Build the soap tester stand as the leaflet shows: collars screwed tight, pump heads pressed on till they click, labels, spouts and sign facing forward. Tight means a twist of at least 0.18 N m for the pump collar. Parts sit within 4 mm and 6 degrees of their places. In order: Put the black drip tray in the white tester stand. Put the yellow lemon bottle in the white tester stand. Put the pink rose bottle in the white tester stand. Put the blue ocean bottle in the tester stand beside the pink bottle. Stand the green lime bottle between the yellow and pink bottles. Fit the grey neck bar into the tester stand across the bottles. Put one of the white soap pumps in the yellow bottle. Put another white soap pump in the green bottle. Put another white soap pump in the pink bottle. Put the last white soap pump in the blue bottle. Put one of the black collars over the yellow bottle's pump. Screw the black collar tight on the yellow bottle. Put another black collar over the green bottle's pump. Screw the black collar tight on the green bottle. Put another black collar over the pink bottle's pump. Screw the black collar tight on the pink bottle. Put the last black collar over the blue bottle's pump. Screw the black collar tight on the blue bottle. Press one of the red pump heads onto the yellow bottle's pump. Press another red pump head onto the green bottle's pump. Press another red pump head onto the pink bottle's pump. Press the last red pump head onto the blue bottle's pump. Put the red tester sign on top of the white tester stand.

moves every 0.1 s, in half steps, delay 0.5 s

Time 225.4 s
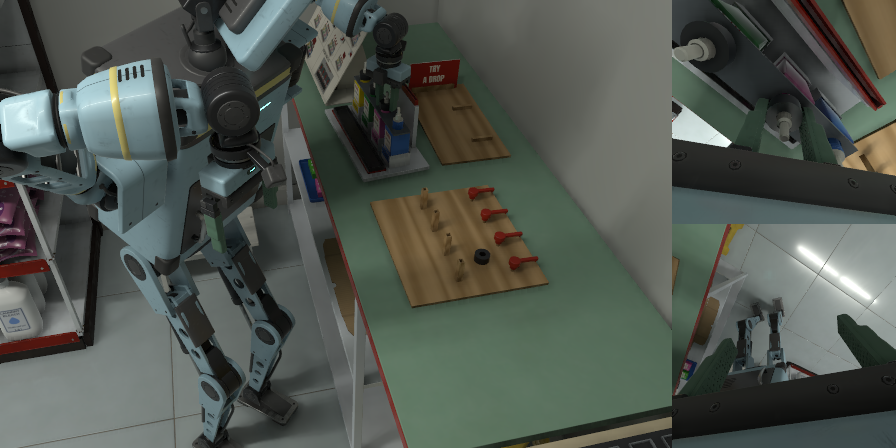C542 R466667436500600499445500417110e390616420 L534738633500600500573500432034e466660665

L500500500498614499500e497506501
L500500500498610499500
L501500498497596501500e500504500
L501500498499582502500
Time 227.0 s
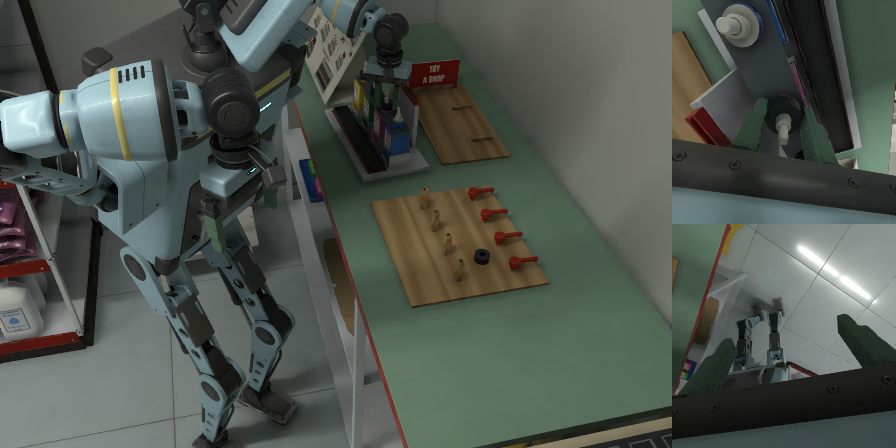C542 R466667436500600499445500417110e391616420 L534738634500600500407500537036e466662665

L501500498500502500514
hold
hold
hold
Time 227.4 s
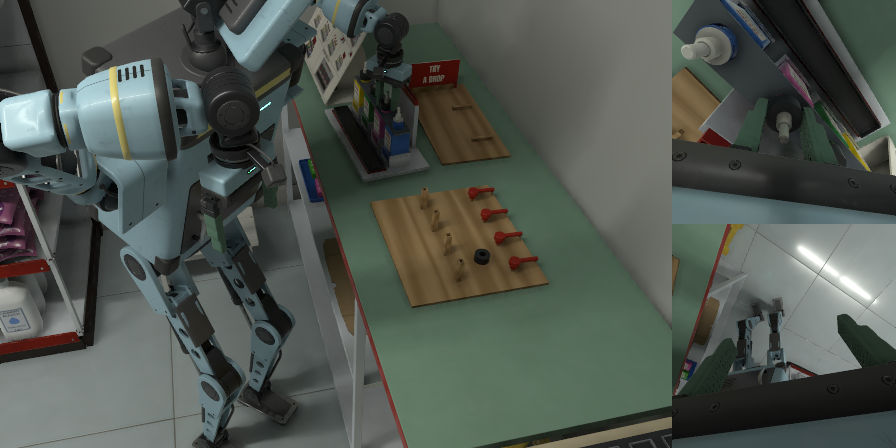C542 R466667436500600499445500417110e390616420 L534738634500600500420500560035e466662665

L499498502
L499482502
L501462498
L504442491500496500500
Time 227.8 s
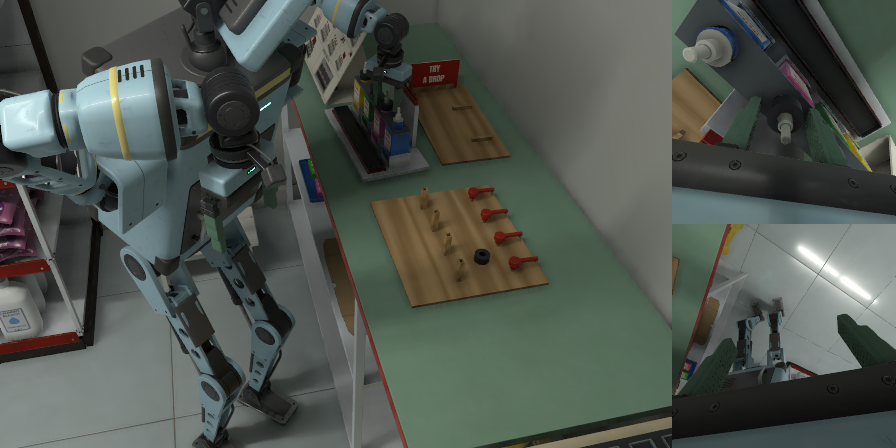C542 R466667436500600499445500417110e390616420 L534738633500600500420500560049e466662665

L508432480500490500500
L521452455500478500500e534500501
L532478429500466500500e569508500
L543494405500456500500e600512494
L549500391500448500500e621520485
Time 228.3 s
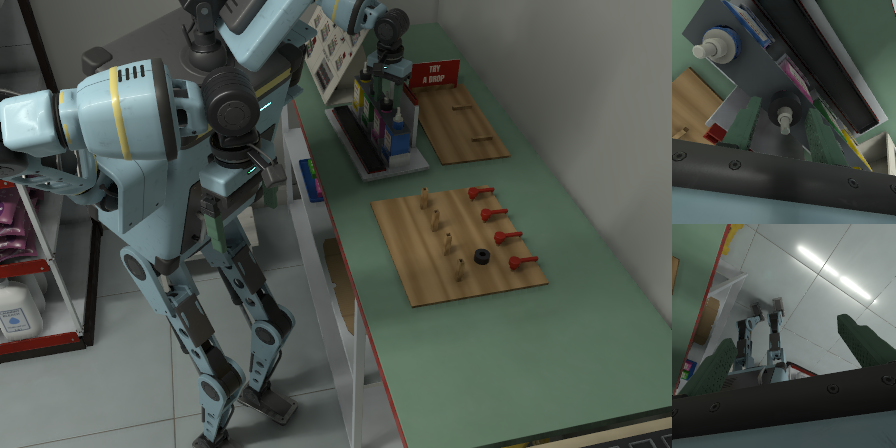C542 R466667436500600499445500417110e390616420 L534734633500600500420500561049e465661665

L551502382499444502500
L551502382500444500500
L550512384500444500500
L552522385500442500500
